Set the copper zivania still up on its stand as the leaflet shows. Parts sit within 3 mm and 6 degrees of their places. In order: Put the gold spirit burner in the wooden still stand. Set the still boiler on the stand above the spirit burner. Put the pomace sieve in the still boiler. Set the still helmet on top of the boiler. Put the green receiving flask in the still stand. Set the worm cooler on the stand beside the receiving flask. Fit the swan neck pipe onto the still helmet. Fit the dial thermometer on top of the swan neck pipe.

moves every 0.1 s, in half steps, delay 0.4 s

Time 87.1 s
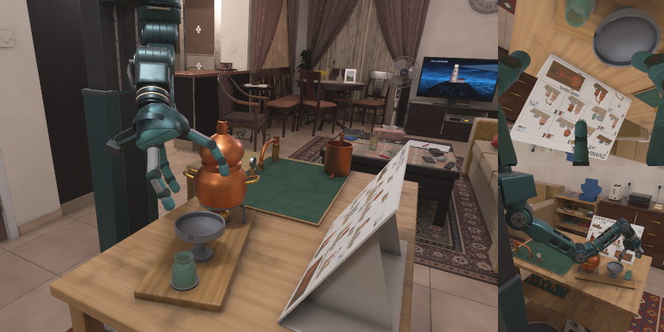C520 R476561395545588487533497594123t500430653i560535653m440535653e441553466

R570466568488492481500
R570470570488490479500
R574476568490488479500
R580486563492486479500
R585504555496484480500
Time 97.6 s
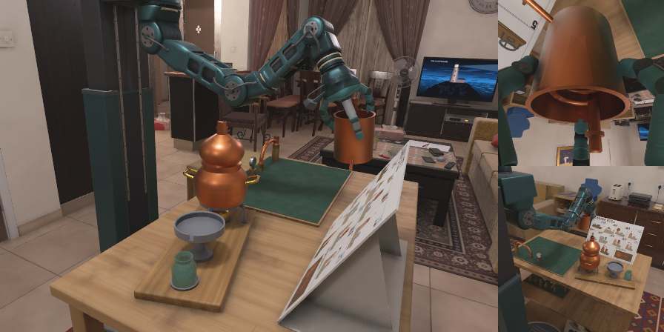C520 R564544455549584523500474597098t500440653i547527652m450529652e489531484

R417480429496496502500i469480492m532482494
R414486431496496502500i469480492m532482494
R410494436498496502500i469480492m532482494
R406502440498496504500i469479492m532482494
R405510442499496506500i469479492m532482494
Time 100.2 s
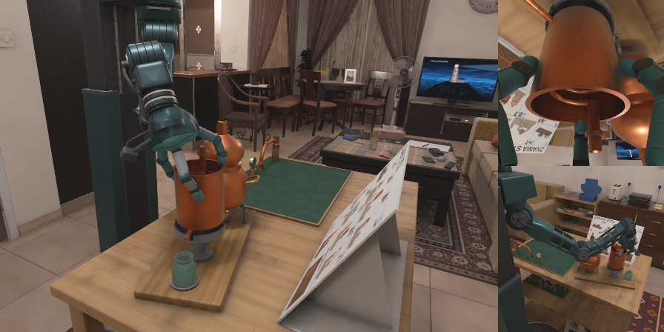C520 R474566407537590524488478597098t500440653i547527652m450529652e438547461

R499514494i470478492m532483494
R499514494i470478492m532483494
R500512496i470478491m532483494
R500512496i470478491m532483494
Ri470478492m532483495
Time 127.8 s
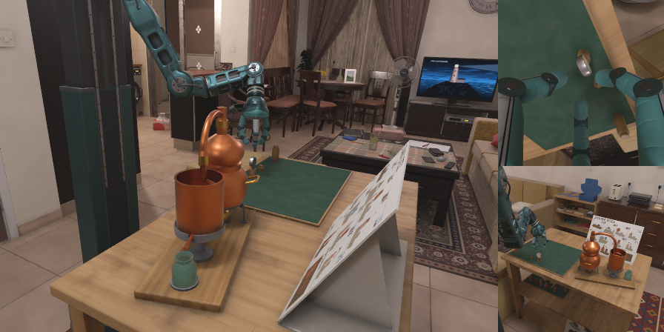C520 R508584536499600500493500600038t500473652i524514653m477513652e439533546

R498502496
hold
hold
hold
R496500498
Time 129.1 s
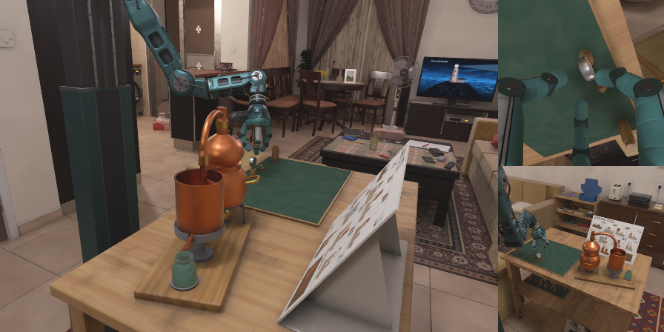C520 R508589536500600500493500600038t500473652i524514653m477513652e439533546

R498524498
R498512498
hold
hold
Rt500502500i497499500m502499500
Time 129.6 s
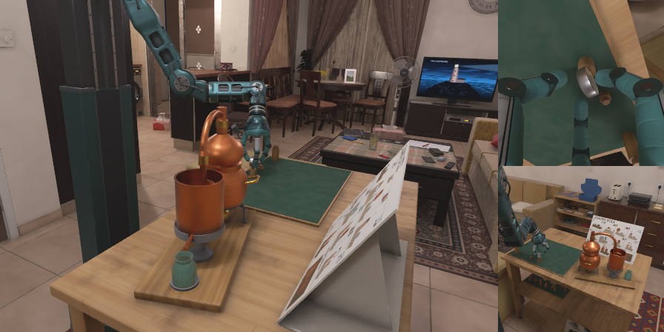C520 R508598536500600500494500600038t500473652i524514653m477513652e439533546

Rt500504500i496497500m504498500
hold
Rt500504500i495497500m504498500
Rt500504500i495497500m504498500
Rt500504500m504498500
Rt500504500i495497500m504498500
Rt500504500i495497500m504498500
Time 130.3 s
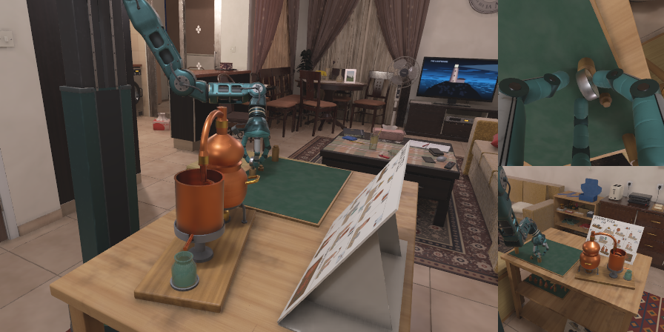C520 R508599536500600500494500600031t500476652i521512653m479512652e439533546

Rt500504500i499500499m504498500
Rt500504500i500500499m504498500
Rt500505500m499500500
Rt500505500
Rt500501500i496498499m503498499
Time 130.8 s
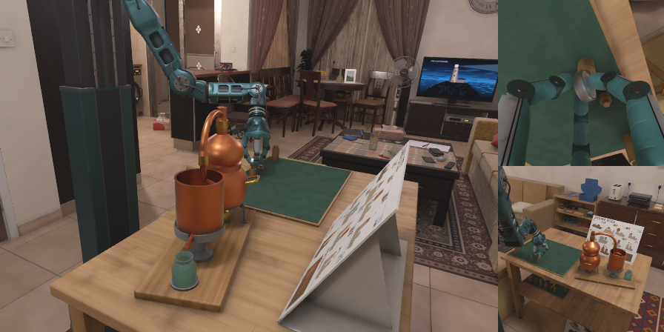C520 R508598536500600500494500600019t500482652i516509653m485509652e439533546

Rt500502498i492495496m508495497
Rt500505496i487493494m512493494
Rt500507496i487493493
Ri488493494m509495495
hold
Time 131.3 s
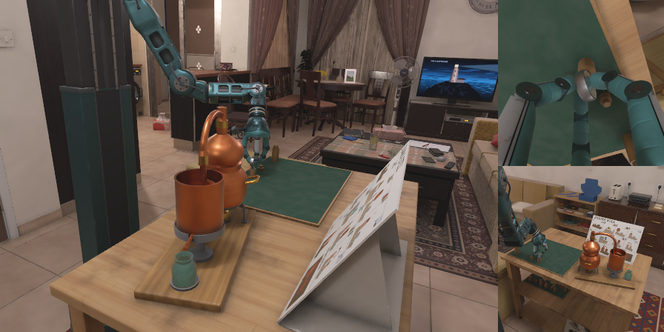C520 R508599536500600500494500600016t500487653i517510653m486508653e439533546

hold
hold
hold
R500500498
hold
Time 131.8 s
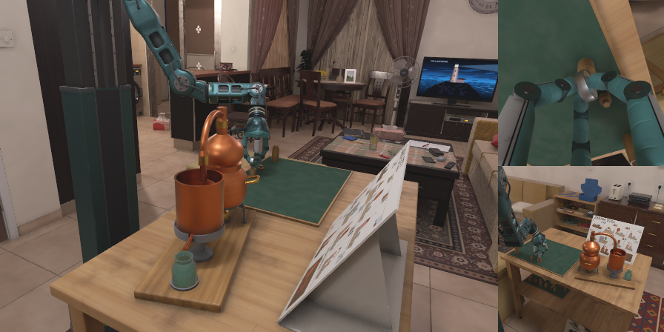C520 R508599536500600500494500600010t500489651i516509653m491505651e439533546

hold
hold
R498486498
R498470498
R498456496
R497448494
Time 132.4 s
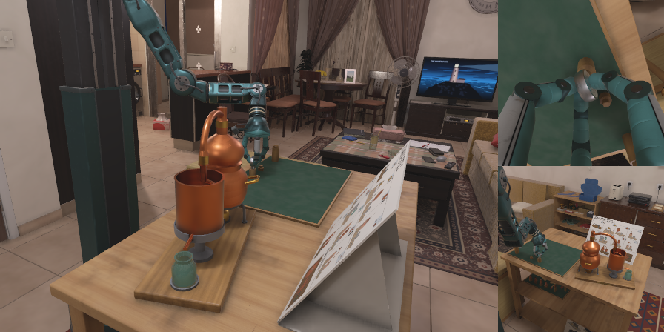C520 R508599537500600500494500600010t500489650i516509653m491505650e439533546

R495438486
R492430475502498500500
R488422459502494500500
R485418443500494500500
R482418433500494500500
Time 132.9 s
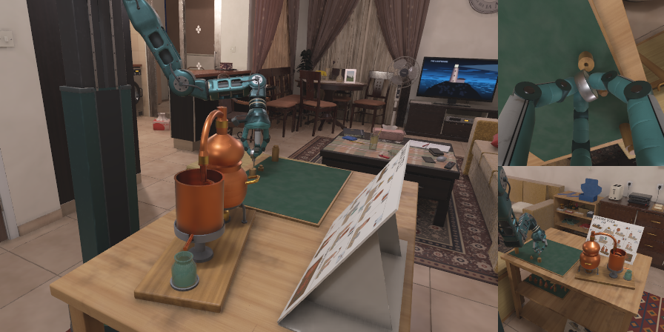C520 R508588536500600500494500600009t500490650i516509653m492505650e438533545

R482422429500492500500
R479426426500492500500
R479430422500492500500
R479434418500492500500
R478438414498492500500
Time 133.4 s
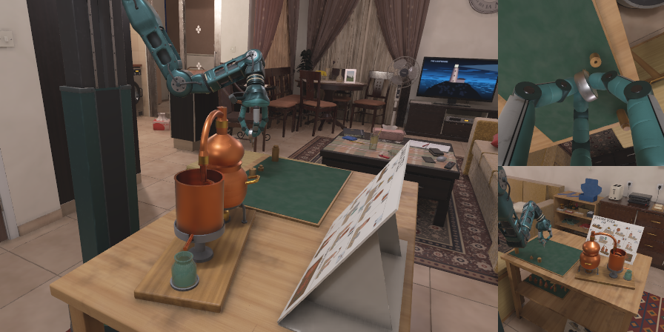C520 R505568525501600500490500599009t500490650i516509653m492505650e438534541

R476444412498494500500
R476450408500494500500
R476454406500492500500
R476456406500492500500
R476456406500492500500
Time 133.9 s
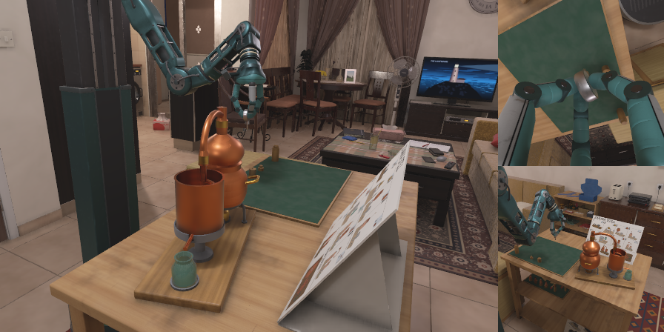C520 R499547502501600499481501598009t500490650i516509653m492505650e443530528

R476454406500492500500
R476450406498492500500
R476448408498494498500
R476446412500494498500
R478446414500492498500
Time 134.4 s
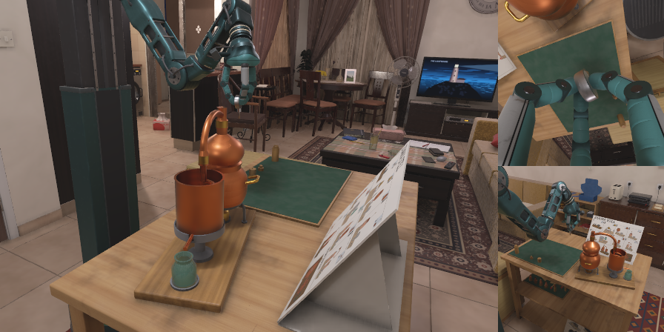C520 R493535480502600500475500597009t500490650i516509653m492505650e445525516

R481458423
R484478437500496500500
R491504463
R497522484
R500520496
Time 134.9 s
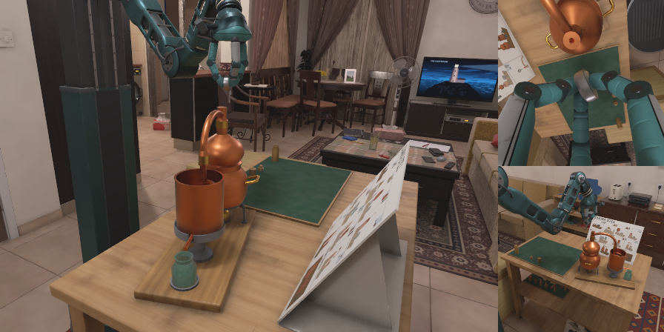C520 R487519454503600500468501595009t500490650i516509653m492505650e445511495

hold
hold
hold
hold
hold
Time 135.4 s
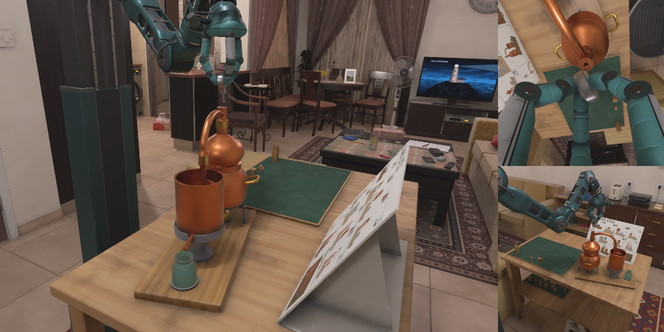C520 R485520448503600500467501594009t500490650i516509653m492505650e444511493

R502504496
hold
hold
R500504496
hold
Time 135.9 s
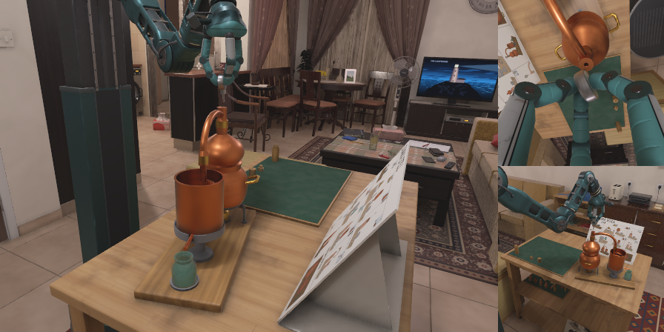C520 R485520448503600500467501594009t500490650i516509653m492505650e444511493

hold
R500506498498500504500
R500508498499500510500
R502508498499500512500
R502508496497500510500
hold
R498504498500500502500
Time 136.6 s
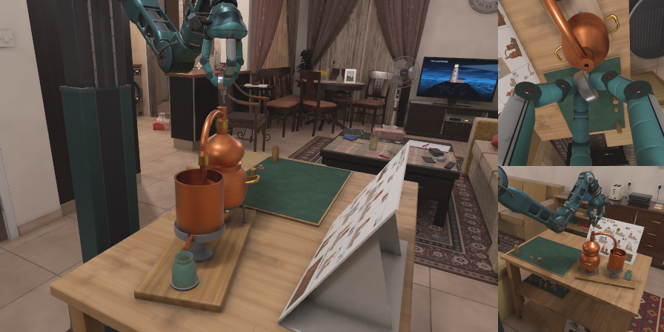C520 R485521448499600499467501594009t500490650i516509653m492505650e444511494

hold
R500502496
R500504496
R500510498
R498518498502500502500
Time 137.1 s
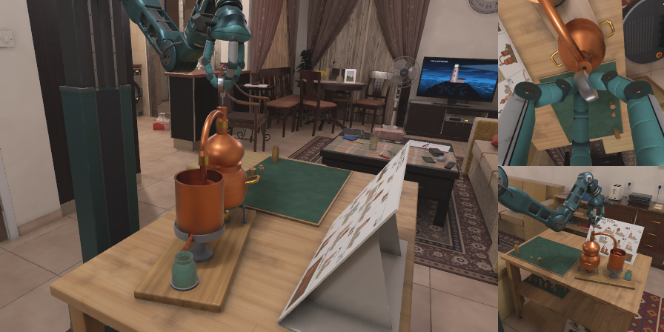C520 R485522448495600498467500594009t500490650i516509653m492505650e446511495

R498520498
R500518496
R500518496
R500518498
R500518498
R500516496
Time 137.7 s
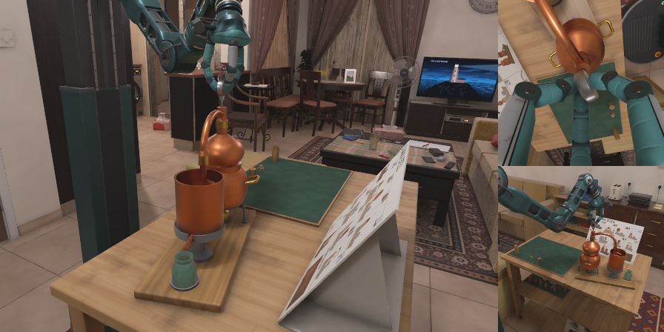C520 R485525448494600499467499595009t500490650i516509653m492505650e445512495

hold
hold
hold
Rt500502499i489494494m505497497
Rt500496501i495497497m498501500
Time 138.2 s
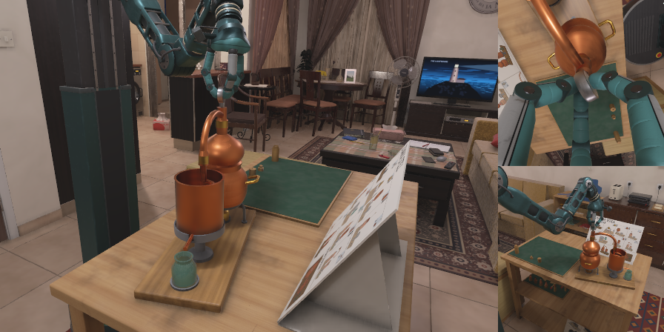C520 R485529448494600499467499595009t500490650i516509653m492505650e444514496

Rt500489502i502501499m490506502
Rt500487502i504502500m488507502
Rt500488501i504503500m488507502
Rt500495500m494504501
Rt500499500i501501500
hold
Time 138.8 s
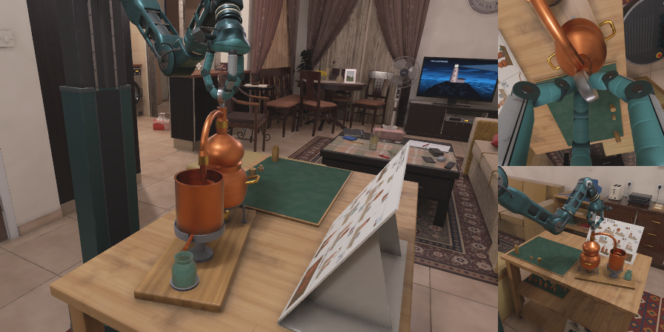C520 R485529448494600499467499595014t500486651i517510652m489506650e444514496

Rm501500500
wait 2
R502488498t500494500i505503500m495503500
R502472498t500488500i510506500m490506500
R502458498498498498500t500484500i514508500m485508500
R502454498493498495500t500483500i516509500m484509500
